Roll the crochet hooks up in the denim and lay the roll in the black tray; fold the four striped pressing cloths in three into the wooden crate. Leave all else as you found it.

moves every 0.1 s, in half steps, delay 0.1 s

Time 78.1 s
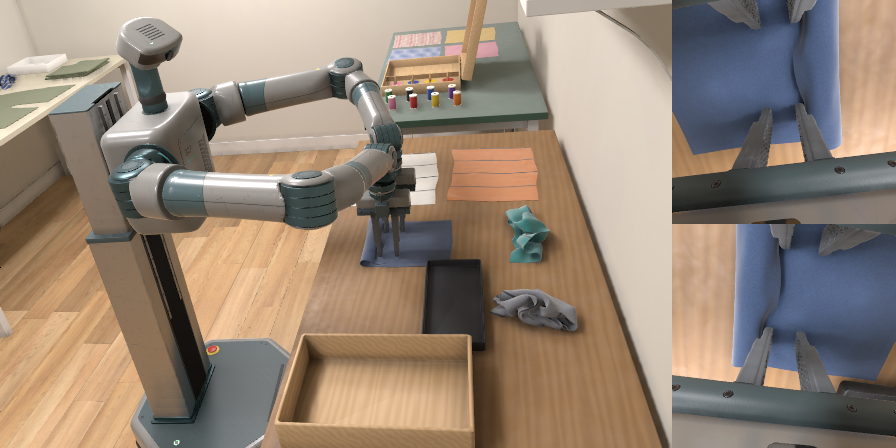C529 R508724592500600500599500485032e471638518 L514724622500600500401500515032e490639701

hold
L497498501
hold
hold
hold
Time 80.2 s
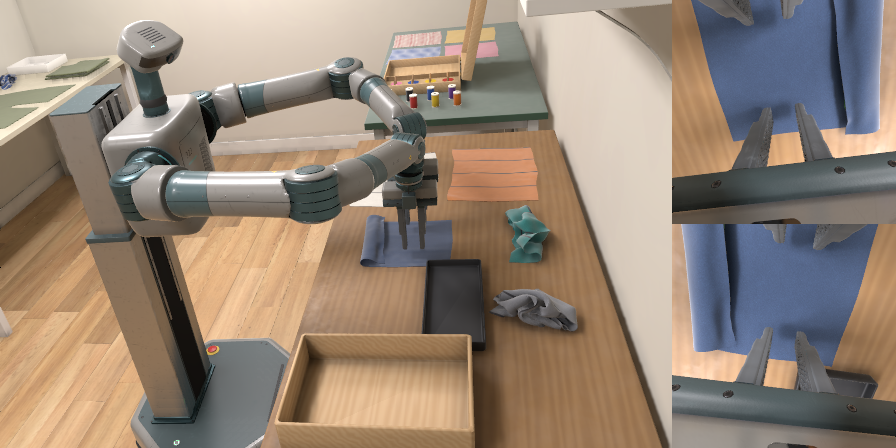C529 R526718589499600500599501485032e473637524 L531718620499600500401499515032e491637693

R553506489 L553506493
R554508487 L558508493
R551508488 L555508489
R546508490 L550508492
R536506492 L537506495
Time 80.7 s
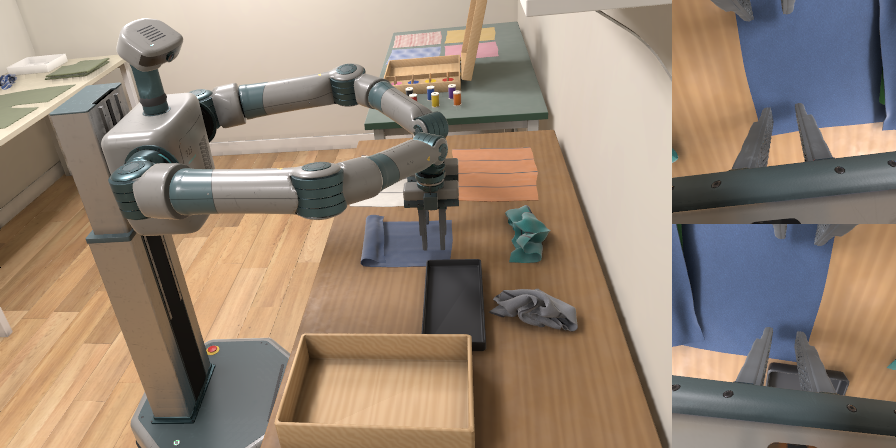C529 R537719587499600500599501485032e475640529 L542719618499600500401499515032e492640686

R526504496 L527504499
L513502499
R504500500
hold
hold
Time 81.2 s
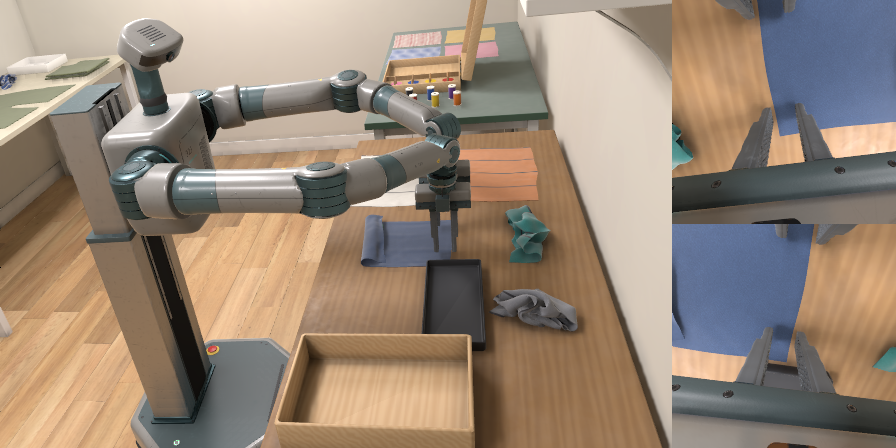C529 R543720586500600500599500485032e477642533 L549721618500600500401500515032e492642681

hold
R497502501 L499502502
R497508501 L497508501
R497514501 L497516501
R497518501 L498520499
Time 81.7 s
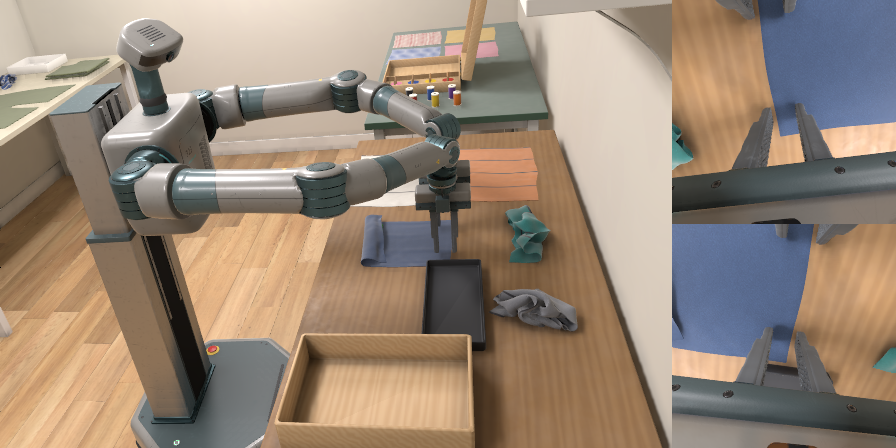C529 R543721586500600500599500485032e477643533 L549722618500600500401500515032e492643681

R497518501 L498518499
R498514499e503508508 L498514499
hold
hold
hold
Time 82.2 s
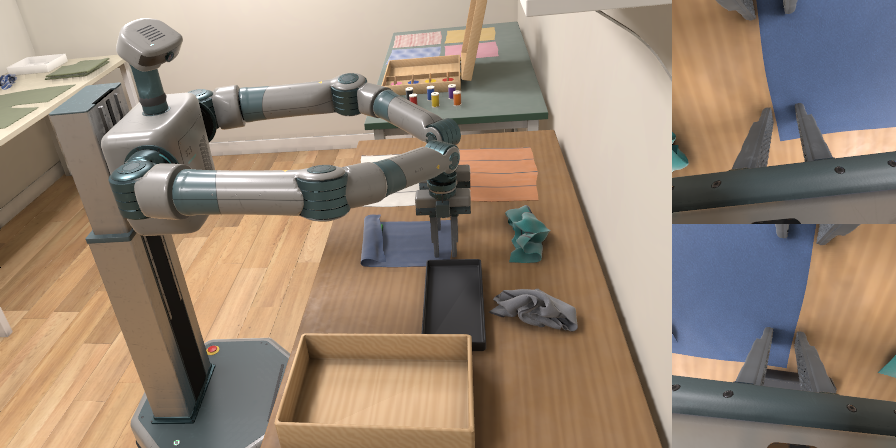C529 R543724586500600500599500485032e477643534 L549724618500600500401500515032e492644680

hold
R498504499500500500497 L497506501500500500497
hold
R497504501500500500495 L497506501498500499495
R496504500 L496506500
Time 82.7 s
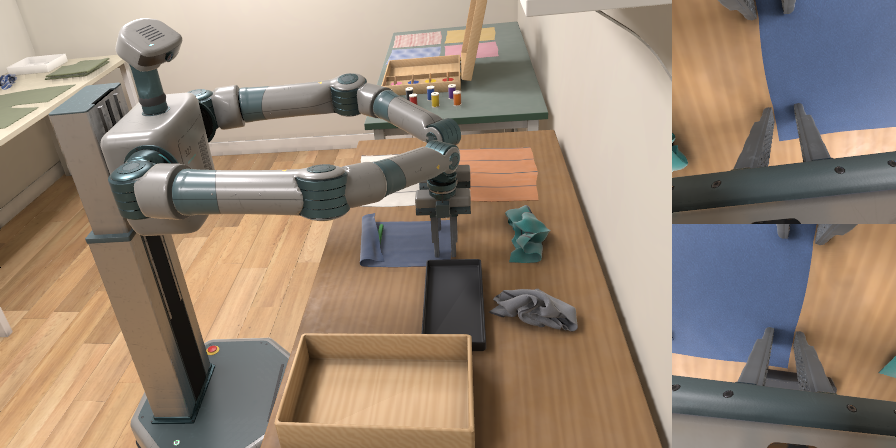C529 R543724586500600500599500485025e477643534 L548724618499600500401499515026e492644680

R496504500500500500497 L495506502501500498496
R493504501 L493506501501500498500
R493504501499500497496 L493506501501500498497
R491504500 L490506502
R491504500500500500497 L490506502500500500497
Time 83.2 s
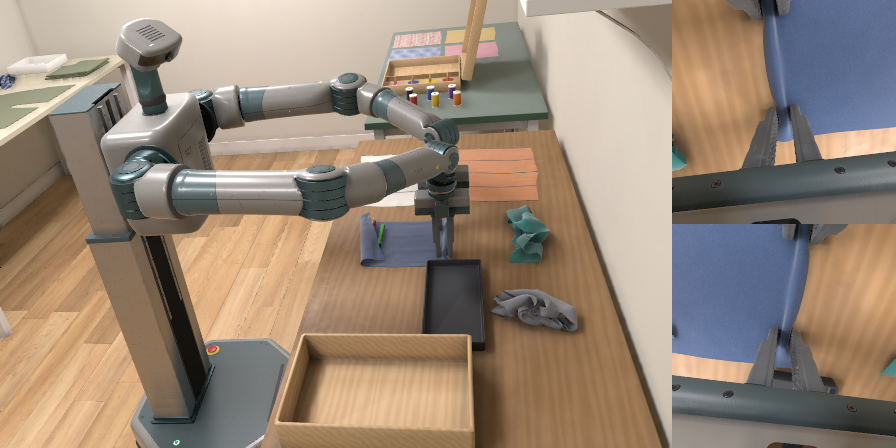C529 R542724586500600500599500485018e476643533 L548724618500600500401500515018e492644682

R491504500 L490506502
R491504500500500500497 L490506502500500500497
R489504500 L490506502
R491504500500500500497 L490506502500500500497
R491504500 L490506502
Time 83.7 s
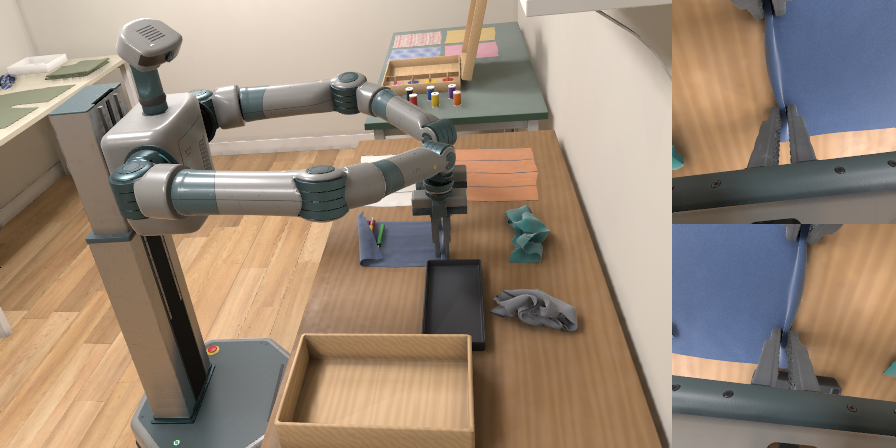C529 R541724586500600500599500485008e476643531 L546724618500600500401500515009e492644683

hold
R494504499500500500497 L493506501499500502497
R494504499
hold
L495506502500500500500
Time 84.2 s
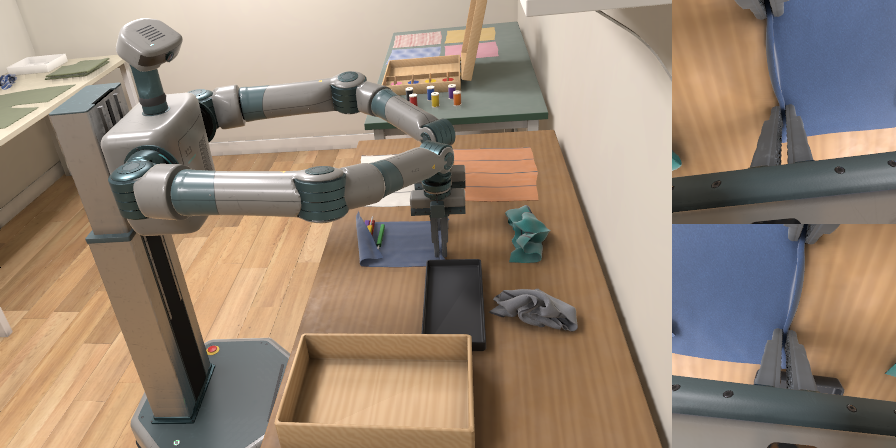C529 R540724586501600500599500485007e476643531 L546724618500600500401500515008e492644684

hold
hold
hold
hold
hold
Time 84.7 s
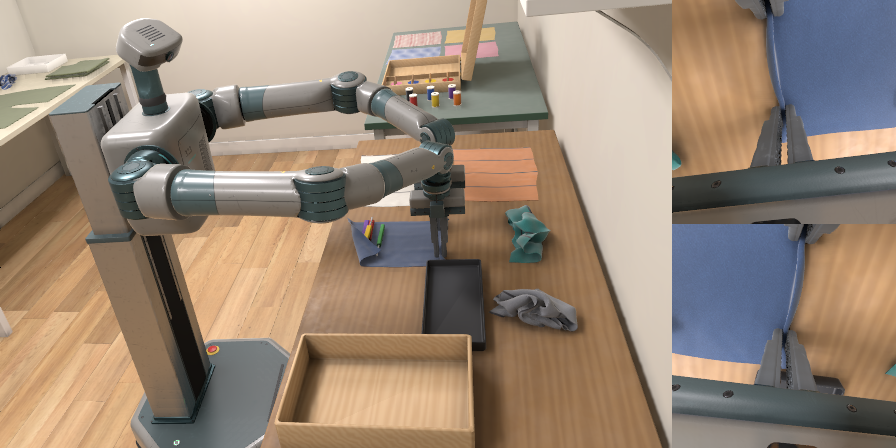C529 R540724586501600500599499485007e476643531 L546724618500600500401500515008e492644684

hold
hold
hold
hold
hold
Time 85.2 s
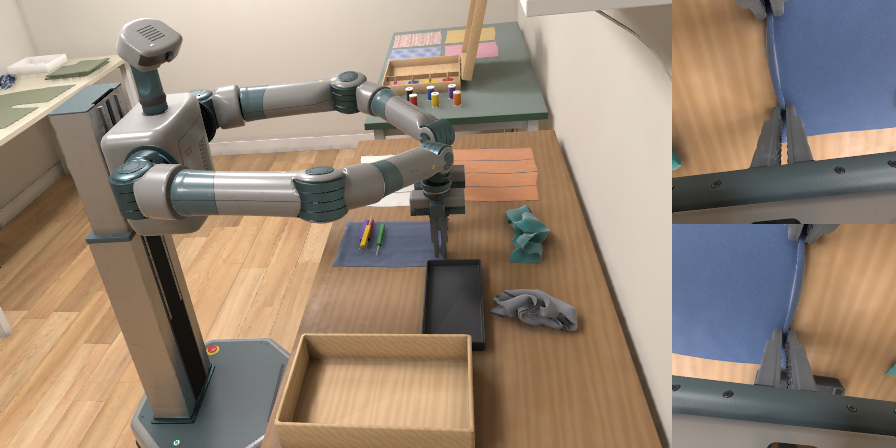C529 R540724586501600500599499485007e476643531 L546724618500600500401500515008e492644684

hold
hold
hold
hold
hold
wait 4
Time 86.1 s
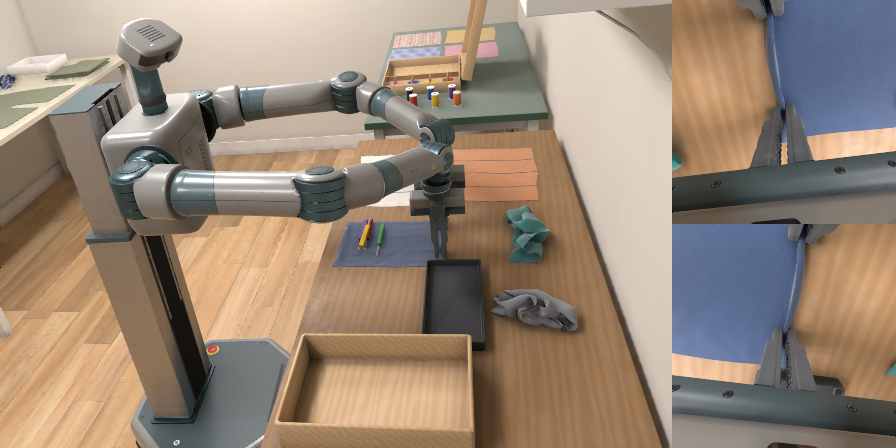C529 R540724586501600500599499485007e476643531 L546724618500600500401500515008e492644684

hold
hold
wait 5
R496500498 L495504502
R496496498 L495500502
R496492498 L496494500
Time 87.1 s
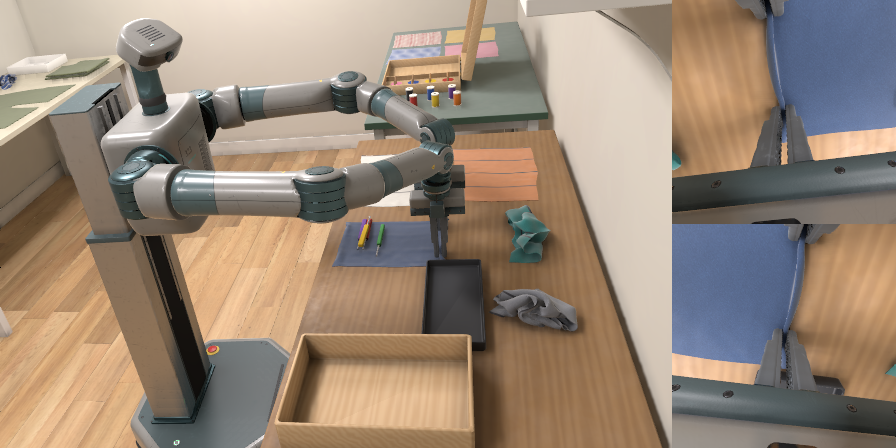C529 R540724586500600500599500485007e476643531 L546724618500600500401500515008e492644684

R498488499500500500504 L497490501500500500503
R500486500 L500490500
R504490500500500500512 L504490500500500500511
R509492500 L507492499
R512496499500500500511 L512494499500500500511
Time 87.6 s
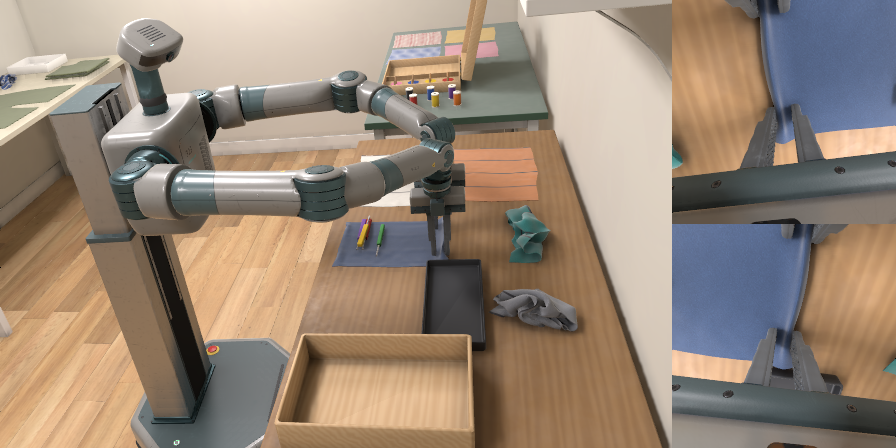C529 R541722586500600500599500485021e476642531 L546723618500600500401500515022e492643683

R512496499 L512496499
R510494498 L510494498
R504488500 L503486499
R500480500 L497478501e499486493
R497472501e504484511 L492470503
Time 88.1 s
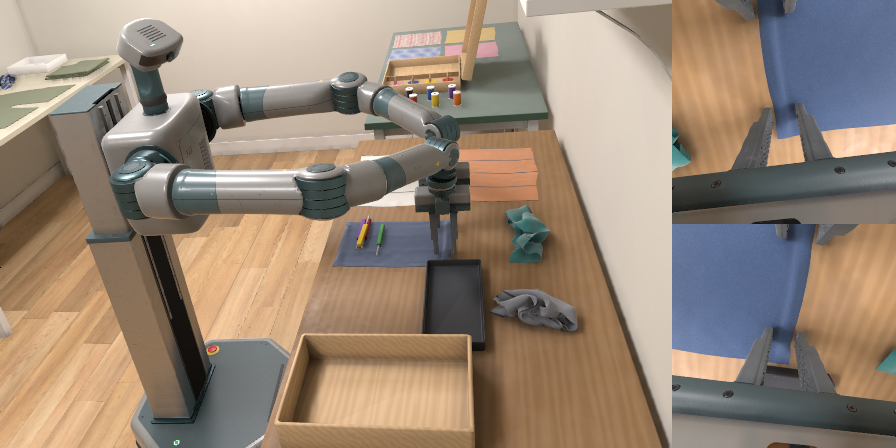C529 R543721586500600500599500485032e476642533 L548721617500600500401500515033e492642682

R497466501e504482511 L489466504
R498464499 L488466503
R498468499 L485470504
R496474494 L475478502
R496478489 L466484502
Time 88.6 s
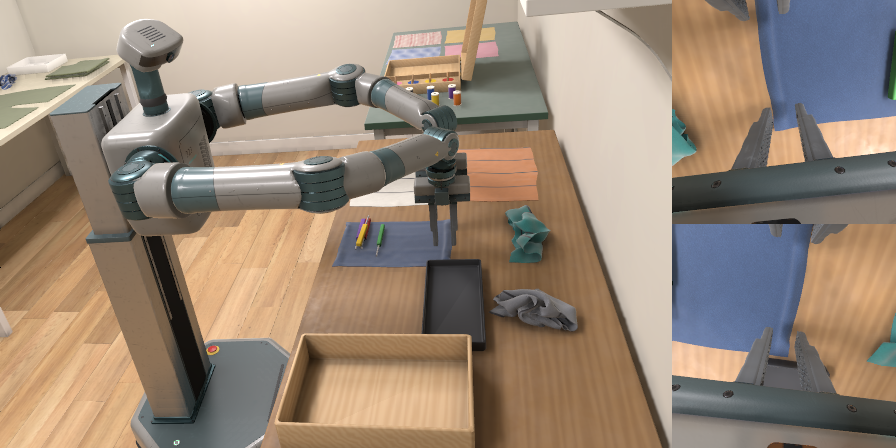C529 R543715586500600500599500485032e476637532 L546715618500600500401500515033e492637684

R493482482 L450488500
R491484472 L436490500500502500504
R488486462 L422490498
R488486458 L415490499500504500500
R486488452 L409492499e496490533
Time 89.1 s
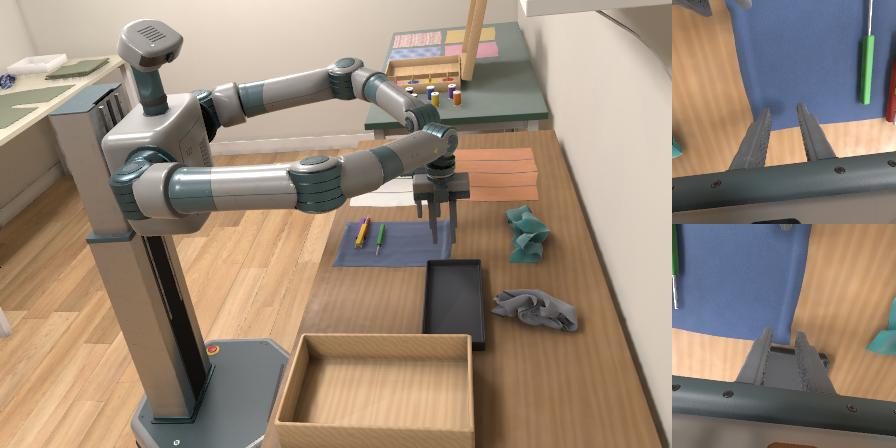C529 R542711580500600500599500485032e474636526 L534713618501600500401501516037e491635693

R485488454 L409494499499504502500e496488529
R485490454 L412496500e497490523
R486490457 L419496501501502503504e496492518
R487492459 L423500501501502503500e498494510
R487490459 L428502501
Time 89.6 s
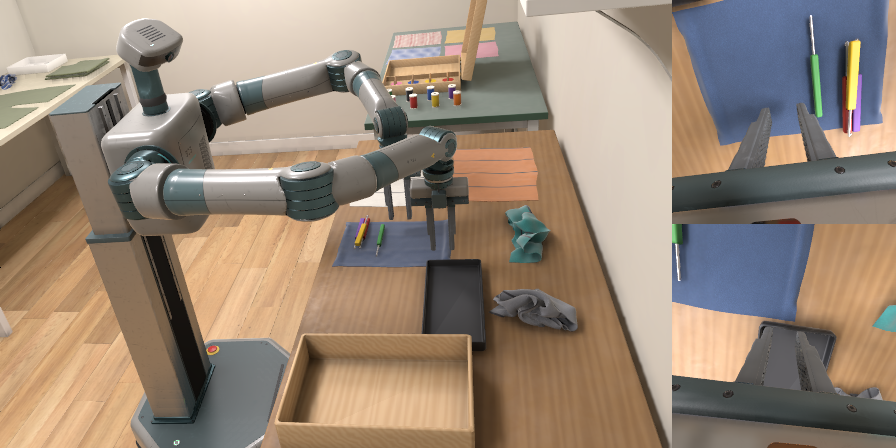C529 R540709570500600500599500485032e471635518 L515712617501600500402501518041e490631698

R485490460 L428504501499504502500
R483490460 L429506501
R483490460e485492474 L429508501
R485490460 L431510502499502502500
R485492465 L438510501
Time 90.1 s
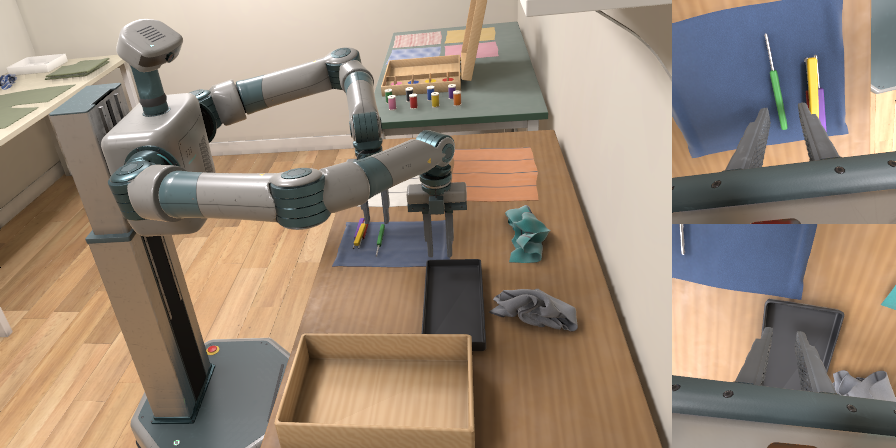C529 R537707561500600500599500485032e467633510 L500713617501600500402501520041e490631701

R485494469 L446508502502504501500
R488494477 L460506502
R492494483 L471504500
L484502502
hold
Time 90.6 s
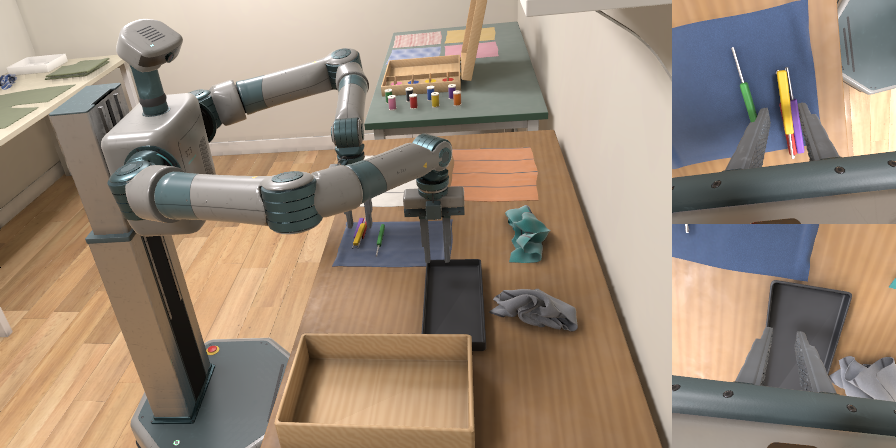C529 R535706555500600500599500485032e464633506 L490715617500600500402500522041e490632700

hold
hold
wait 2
L497504503
L495510506498502499500
L492520512
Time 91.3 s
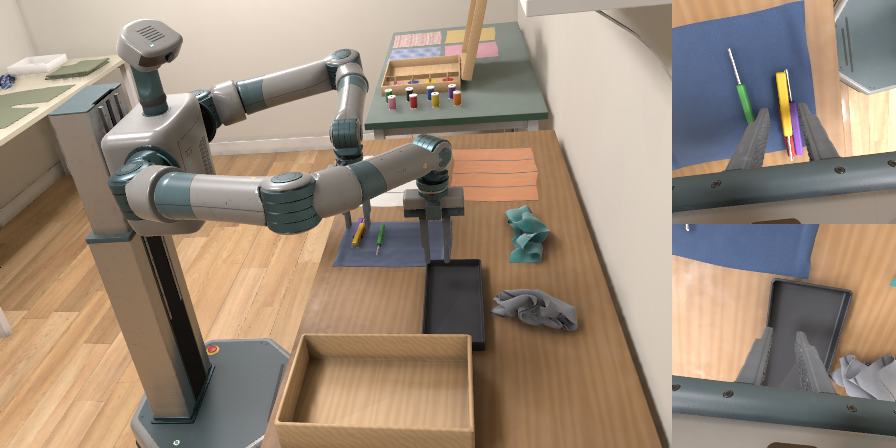C529 R535706554500600500599500485032e464633506 L490716617500600500403500522041e490633701

L493524515500504500500
L493524515
L494518513500502500500
hold
L496504505
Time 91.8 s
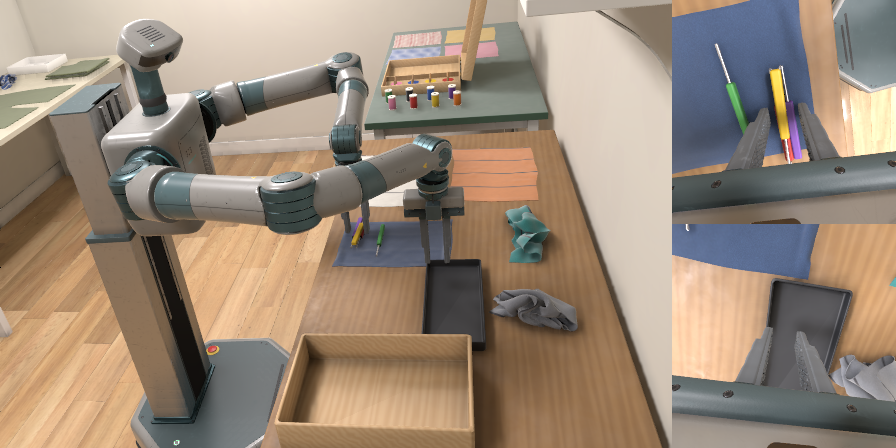C529 R535706554500600500599500485032e464633506 L489721620500600500403500524041e490636703

hold
L497500501500502500493
Le500494500
L499498502500500500493
hold
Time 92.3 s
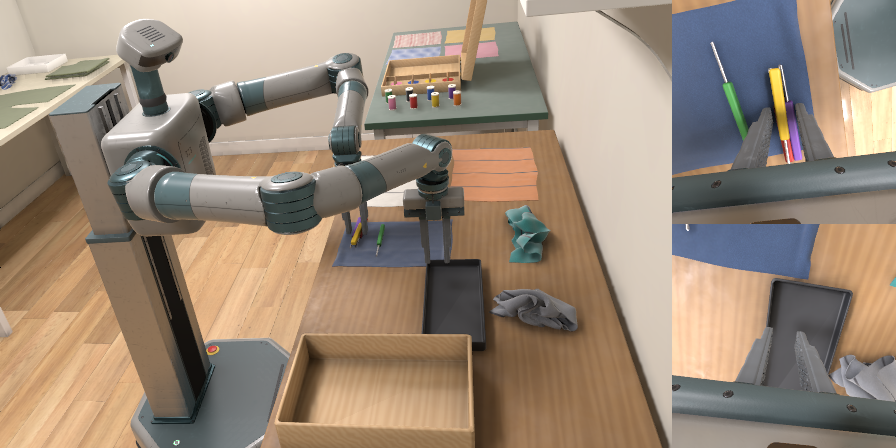C529 R535706554500600500599500485032e464633506 L489721620500600500403500525026e490635703

L498498499500500500493
hold
L497498501500500500493
L499498502
L499498502500500500495
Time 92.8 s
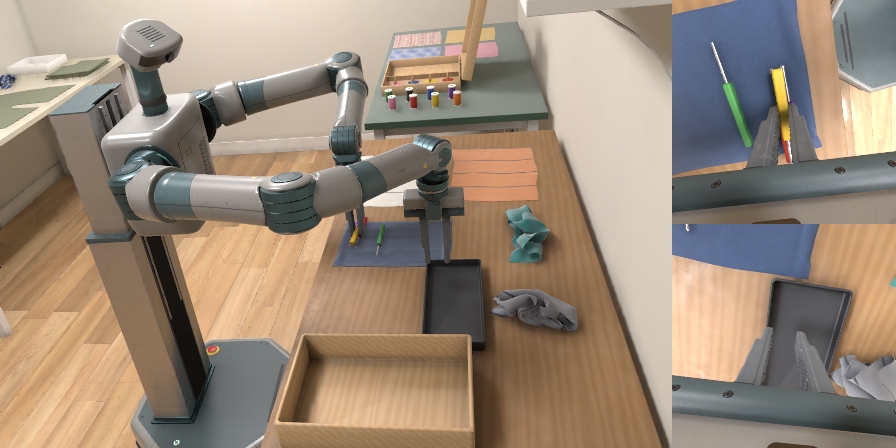C529 R535706554500600500599500485032e464633506 L489721620500600500403500525014e490635703

hold
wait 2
L497492501
L499484502
L500474500
L500470500
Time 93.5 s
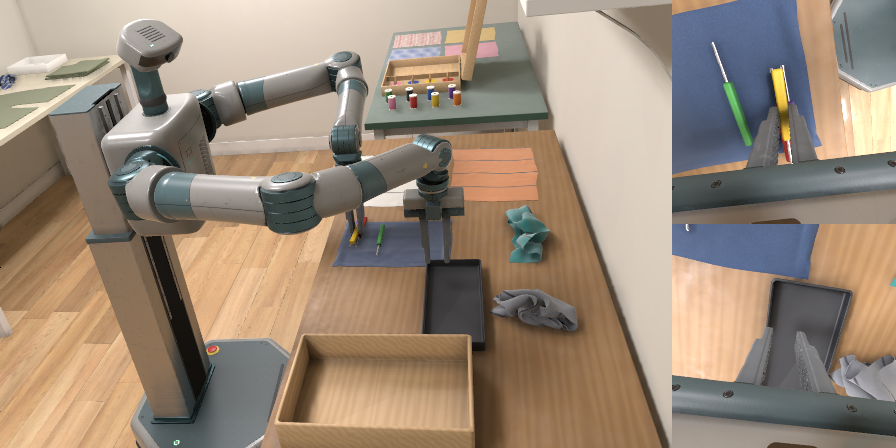C529 R535706554500600500599500485032e464633506 L489720620500600500403500525013e490634703

L502470501
L502472501500498500500
L504478500500490500500
L507484499500480500500
L511490496500462500500
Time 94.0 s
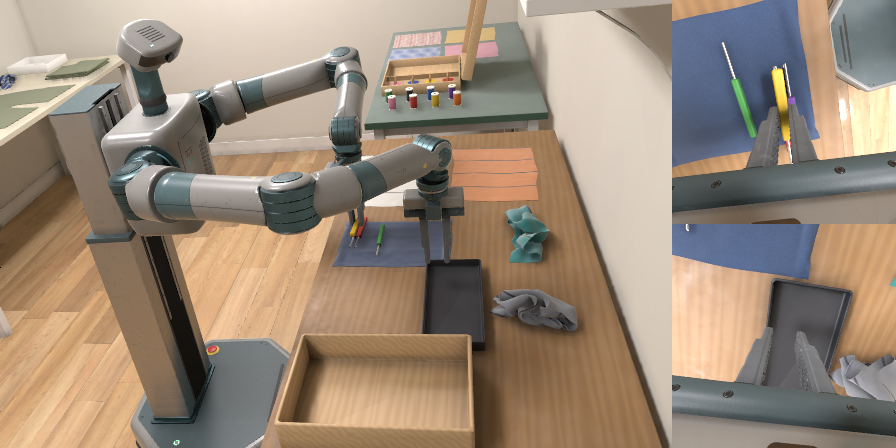C529 R535706554500600500599500485032e464633506 L490714620500600500402500522013e489631703

L513492495500444500500
L518492493500424500500
L521492492500412500500e500490489
L524492491500400500500e500488489
L524494491500394500500e500488489
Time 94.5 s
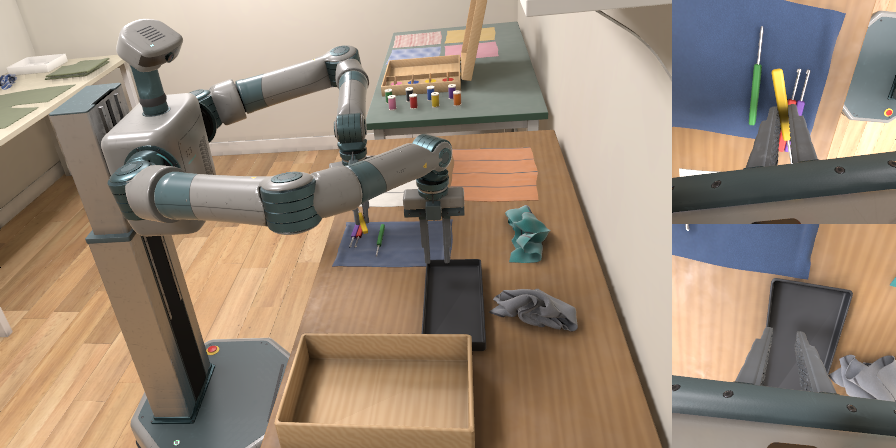C529 R535706554500600500599500485032e464633506 L493713619500600500402500478013e489630702

L525494489500390500500
L525496489500390500500
L524496491500394500500
L521498492498400499500e501496487
L521498492499406497500e501492483
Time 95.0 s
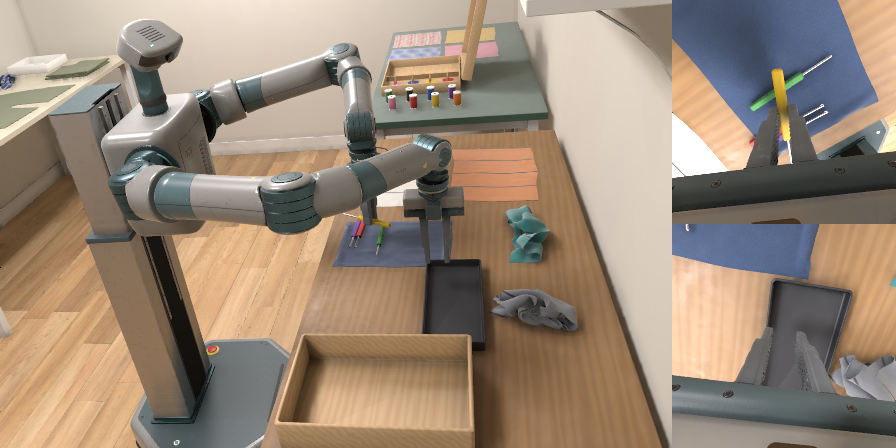C529 R535706554500600500599500485032e464633506 L499712616499600500450500414013e490628699

L519498491498408499500e501494483
L522500490500406500500e502498481
L522502490500402500500e502498481
L524504491500402500500e503500479
L524504491498402499500e502498481
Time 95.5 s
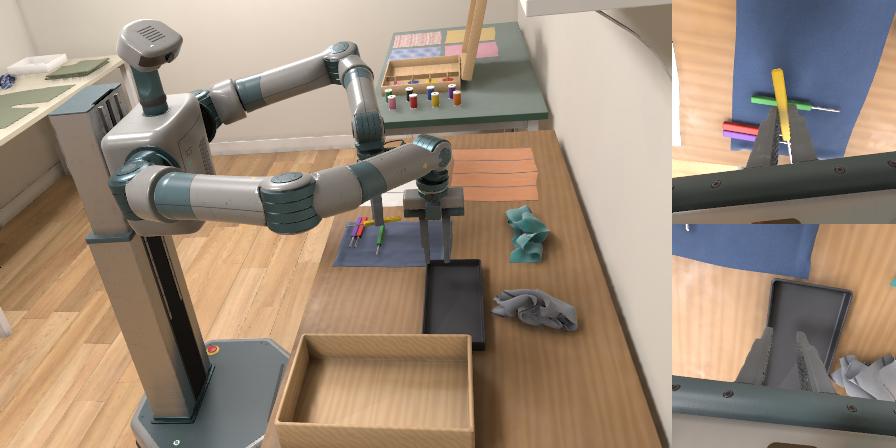C529 R535706554500600500599500485032e464633506 L505712614500600500528500404013e490625695

L522506490498406499500
L522506490498410499500
L518506493500418500500
L516506494500426500500
L511508496500440500500
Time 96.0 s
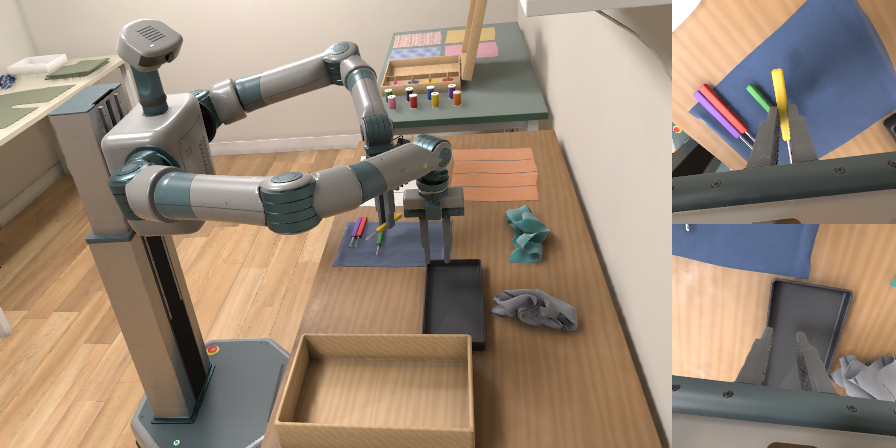C529 R535706554500600500599500485032e464633506 L509714612500600500579500439013e490625692

L506510496498454499500
L503512499498468499500e501504492
L499516502500476500500
L499518502500484500500
L497520501500486500500
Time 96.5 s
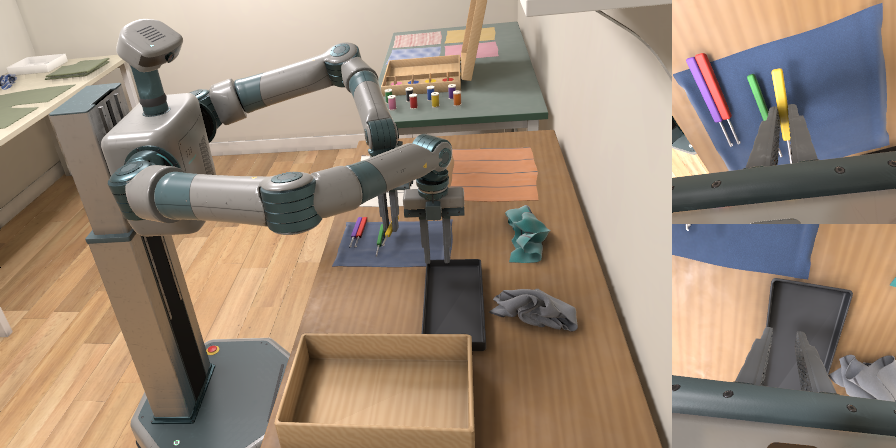C529 R535706554500600500599500485032e464633506 L511717611500600500596500472013e490626690

L497518501500490500500
L497514501
L499506502500496500500
L499502502
hold
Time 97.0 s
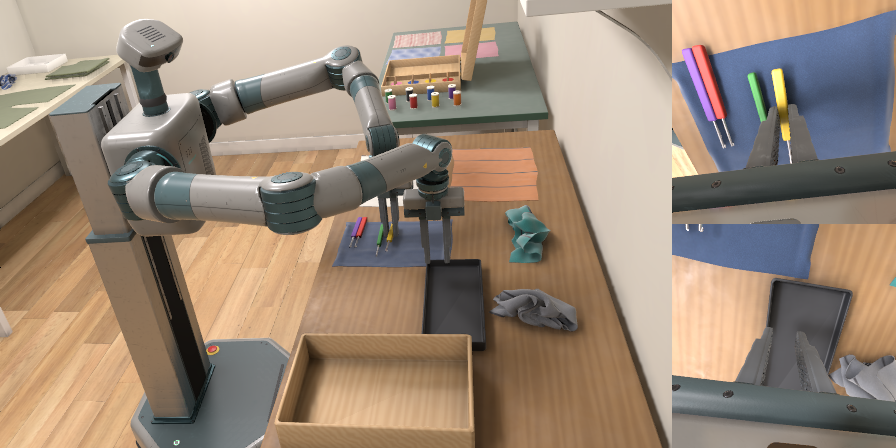C529 R535706554500600500599500485032e464633506 L511720611500600500597500478013e491628690

hold
hold
L499502502
L498506504500498500500
L498510504500496500500
L498510504
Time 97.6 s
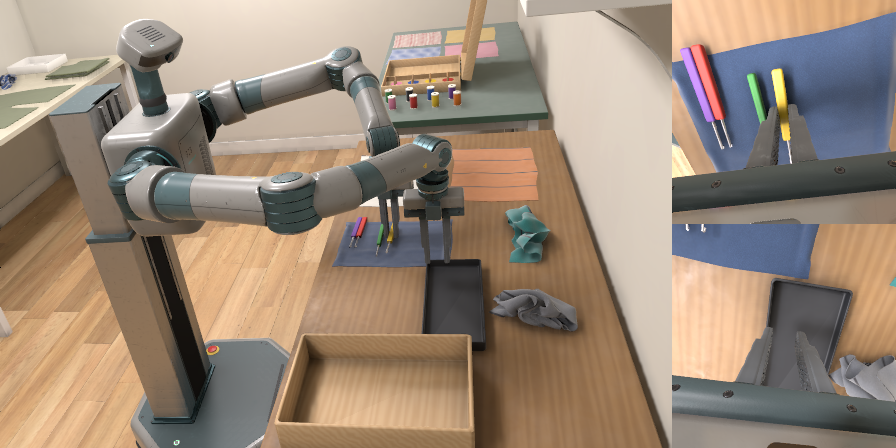C529 R535706554500600500599500485032e464633506 L511722611500600500598500479013e491629690

L498510504500496500500
L498508504
L498506504500498500510
L499502502501498498508
L497500501
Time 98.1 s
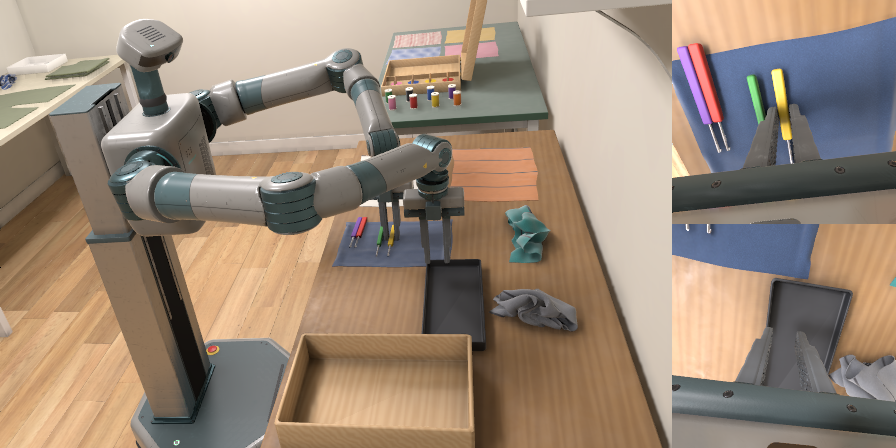C529 R535706554500600500599500485032e464633506 L512724612500600500598500481021e491630690

L497498501
hold
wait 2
L497490501
L497482501
L497472501
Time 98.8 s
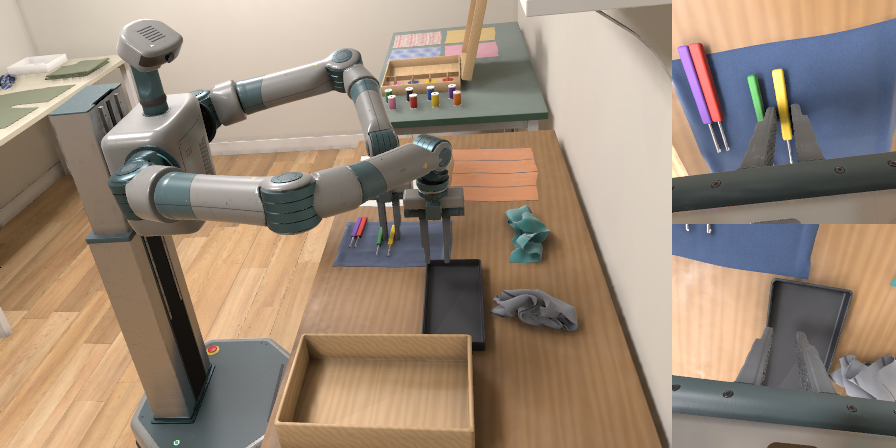C529 R535706554500600500599500485032e464633506 L511723611500600500598500481021e491629690

L499468502
L499468502
L497474501
L497484501
hold
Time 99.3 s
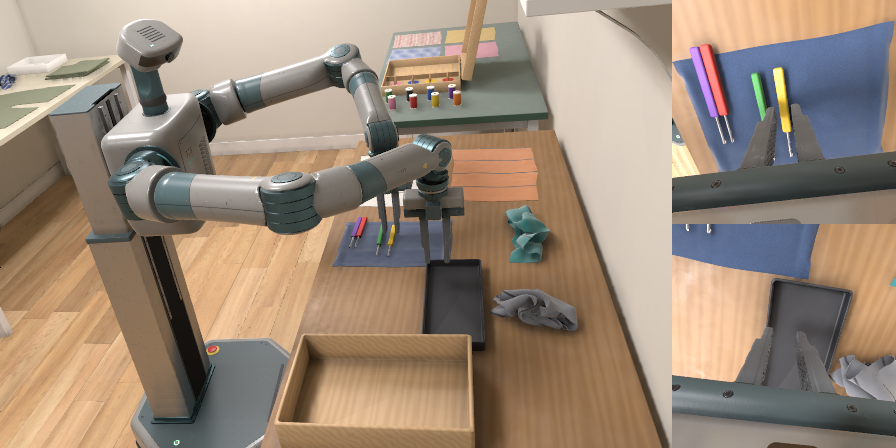C529 R535706554500600500599500485032e464633506 L511717611500600500598500481021e490626691

hold
hold
L497496503498508499500
L494496504498516499504
L490494509500530500500e499500506
L485494509500544500500e499500506
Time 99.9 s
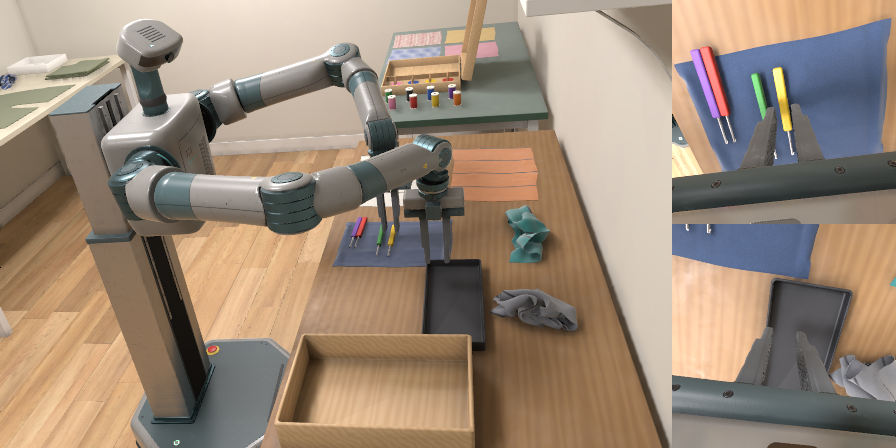C529 R535706554500600500599500485032e464633506 L511717612501600500597499475025e490626692

L482492512500558500500e500502511
L478490514500570500504e500504515
L477490518500580500500e499506522
L475490517500588500500e499504517
L473490516500592500500
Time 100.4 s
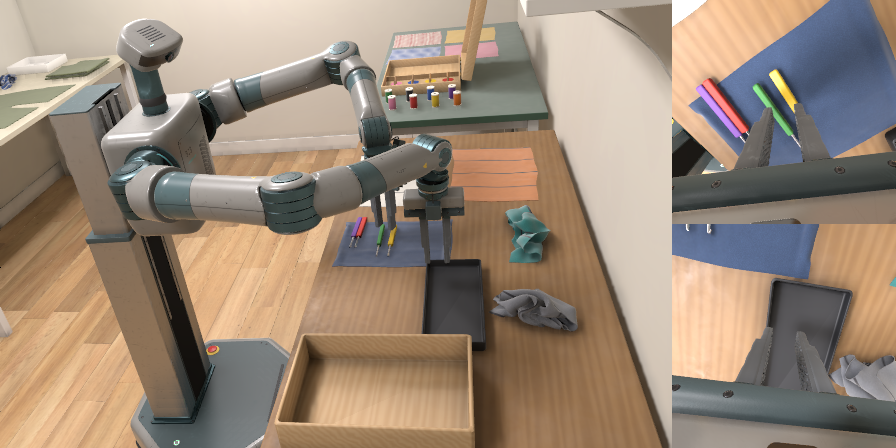C529 R535706554500600500599500485032e464633506 L507715614500600500573500432029e490625696

L472490518500596500504
L472490518500596500500
L472492518502596501500
L475494517502592501500e498502514
L476496515500588500503
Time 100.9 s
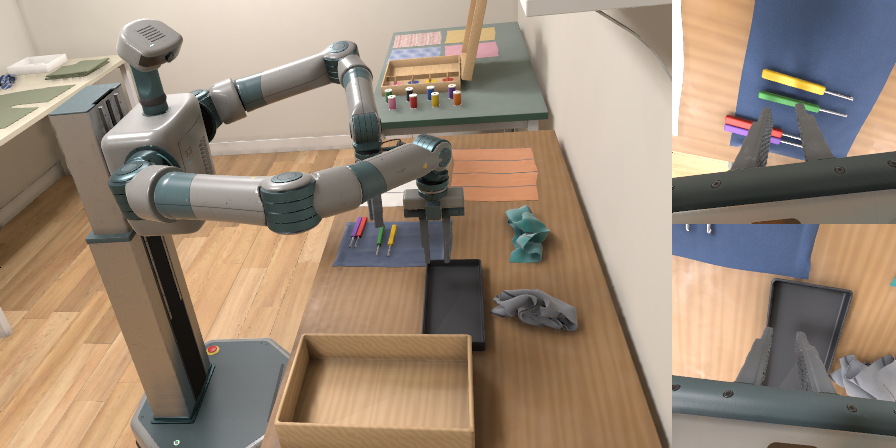C529 R535706554500600500599500485032e464633506 L501713618500600500509500400033e489626700

L478498514500584500500
L478500514500582500500
L478502514500586500500
L478504514500590500500
L478506514500592500500e500510511
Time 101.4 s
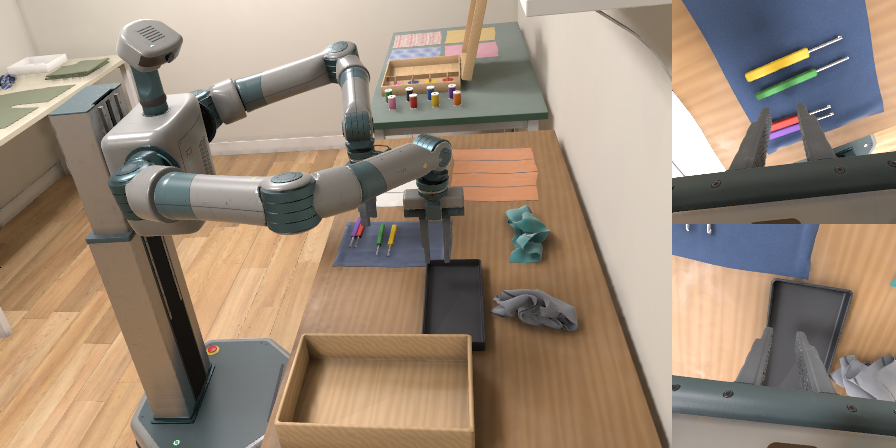C529 R535706554500600500599500485032e464633506 L497714621500600500446500416036e489628704

L478508514501594498505
L478508514501594498500
L478510514500592500500
L479510513500584500500
L482510512500578500500e499510506
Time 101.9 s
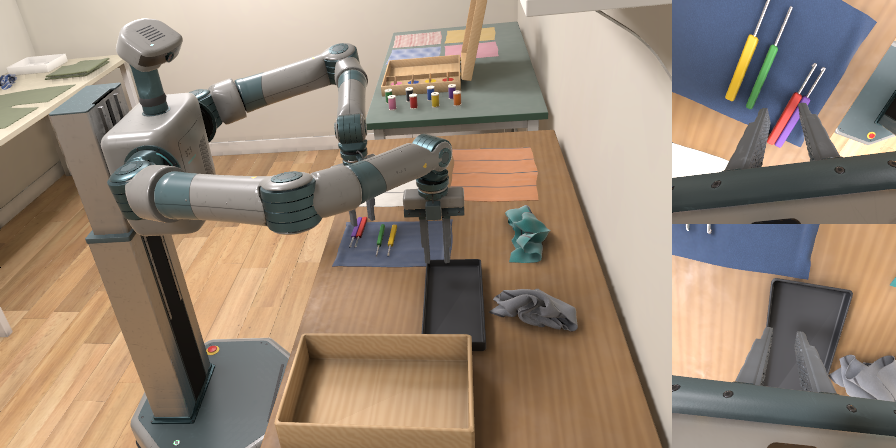C529 R535706554500600500599500485032e464633506 L492716624500600500404500472041e488631707

L484508511500568500500
L485506509500558500505
L489504506500542500500
L493502506500528500500
L496500505500516500500
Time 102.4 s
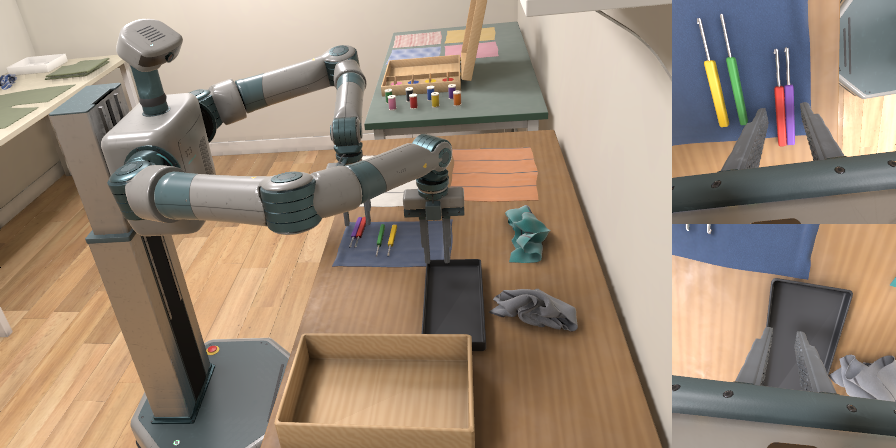C529 R535706554500600500599500485032e464633506 L489718625500600500401500517046e488632709

hold
hold
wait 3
L497504501
L497510501
L497520503
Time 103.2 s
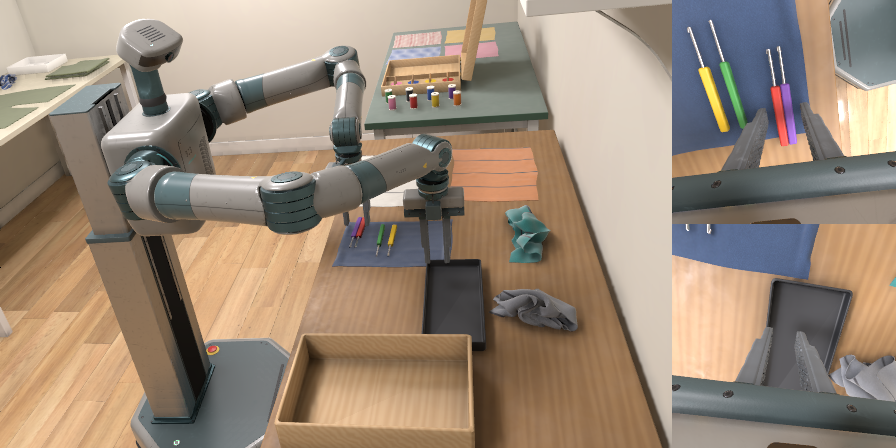C529 R535706554500600500599500485032e464633506 L489718626500600500402500522046e488632709

L498524505
L497524507
L498518505
L498510504
hold
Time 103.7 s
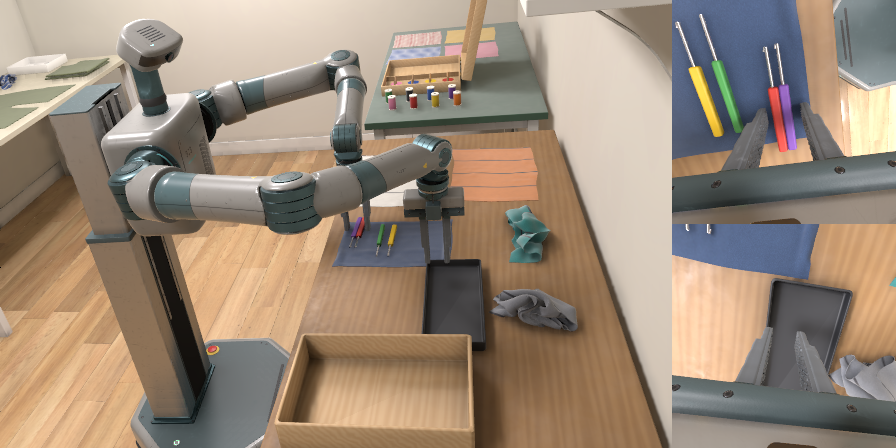C529 R535706555500600500599500485032e464633506 L489723627500600500402500522046e488636709

hold
L497500501500500500495
hold
L497498501500500500495
hold
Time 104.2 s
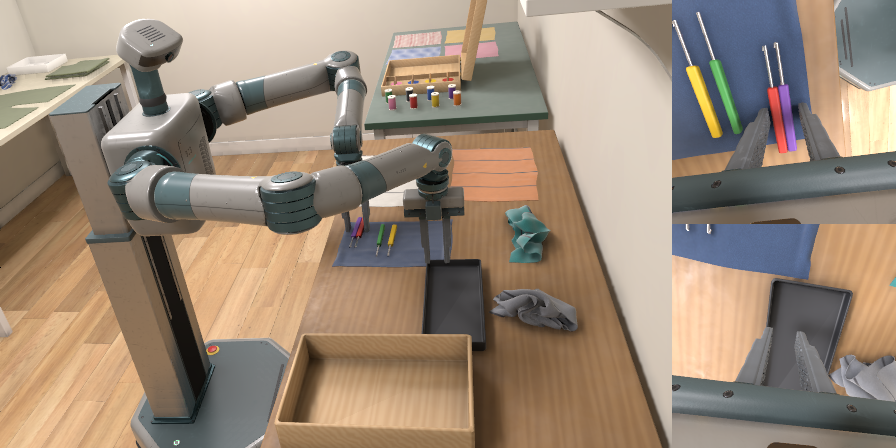C529 R535706554500600500599500485032e464633506 L489724627500600500402500522036e488636709

L497498501501500498495
hold
L499498502500500500495
L500498500
L500498500498500499495
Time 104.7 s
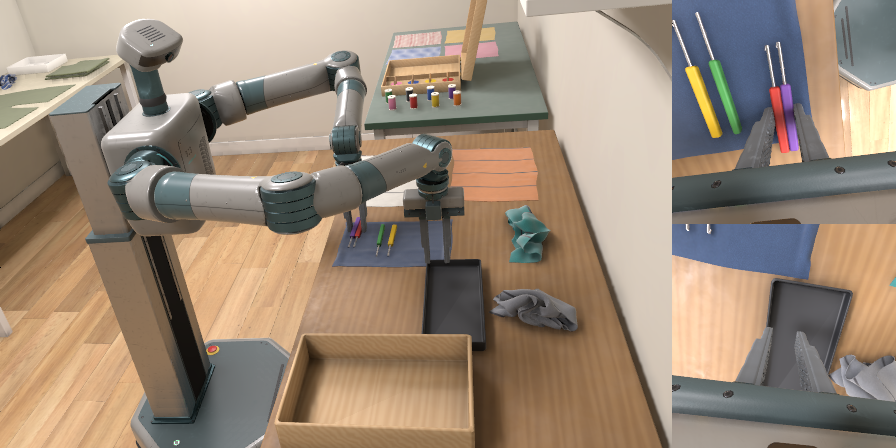C529 R535706554500600500599500485032e464633506 L489723627500600500402500522028e488636709

hold
L497498501500500500495
hold
hold
hold
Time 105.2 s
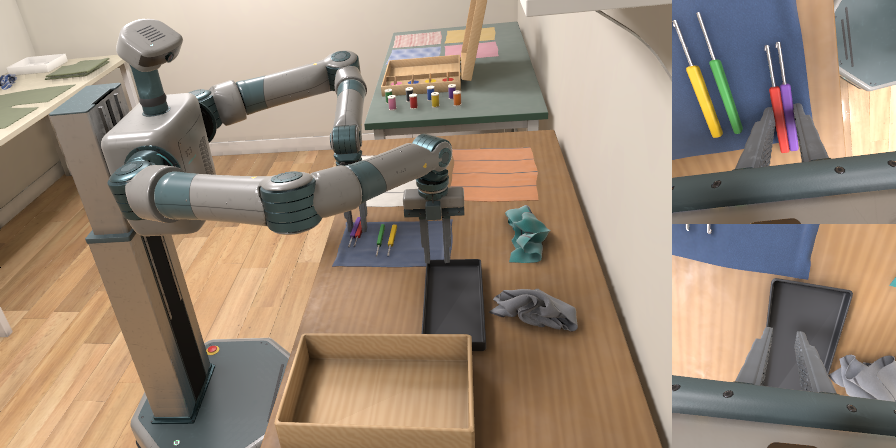C529 R535706554500600500599500485032e464633506 L489723627500600500402500522027e488636709

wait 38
L499494502
L500490500
L502482501
L502478501
L503476499
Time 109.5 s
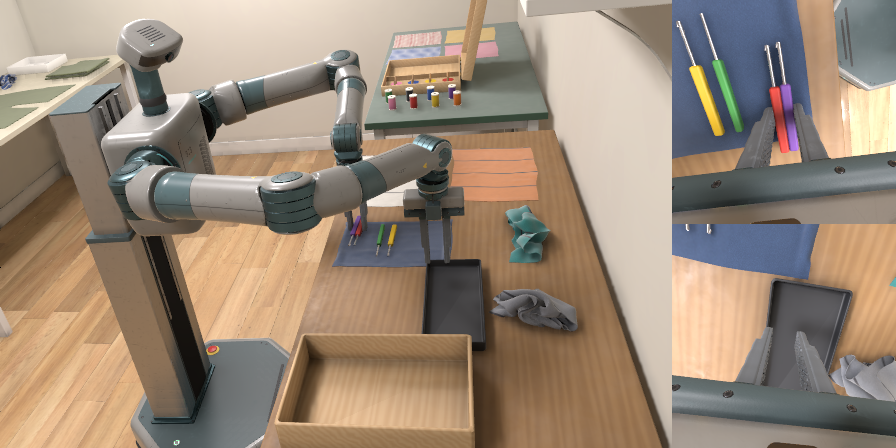C529 R535706554500600500599500485032e464633506 L489721627500600500402500522027e488634709

L505478498
L513482495
L520486489e501490492
L532490482500498500500
L544492476
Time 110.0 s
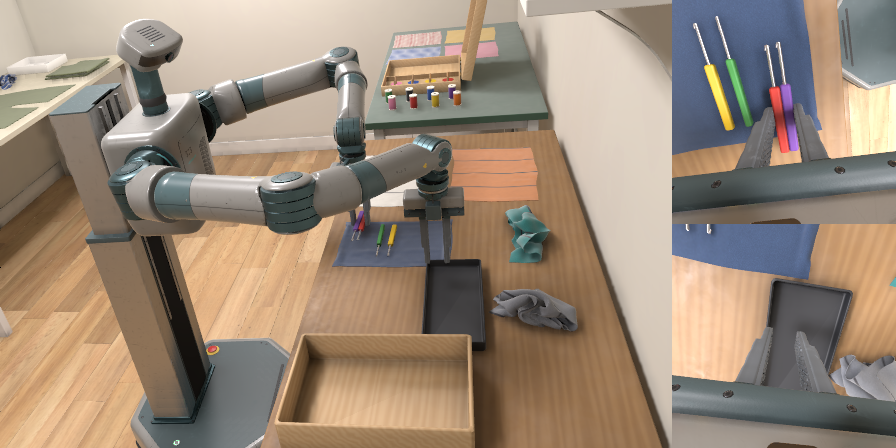C529 R535706555500600500599500485032e464633506 L493718625499600500402499521027e488632708

L555492470501496498500
L559494465
L561494466499496497500
L561496466
L562498469
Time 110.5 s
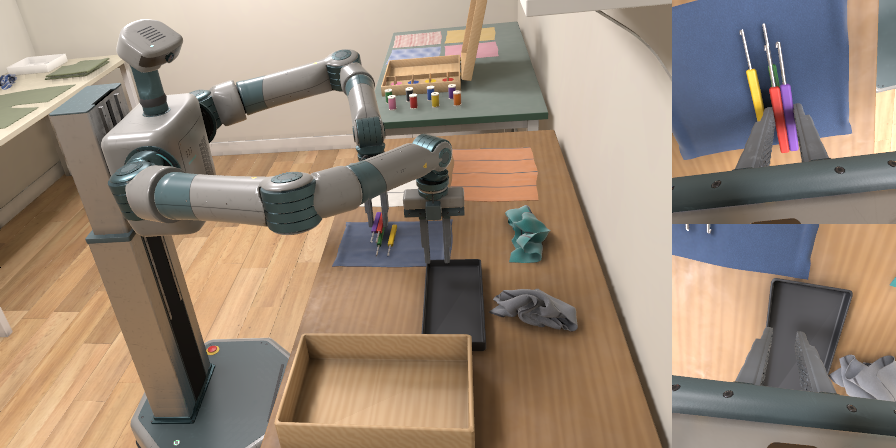C529 R535706554500600500599500485032e464633506 L506717618500600500402500519027e490633700

L560500468498498499500e507508455
L565502468498496499500
L568504465
L565508468501496498500
L560508470
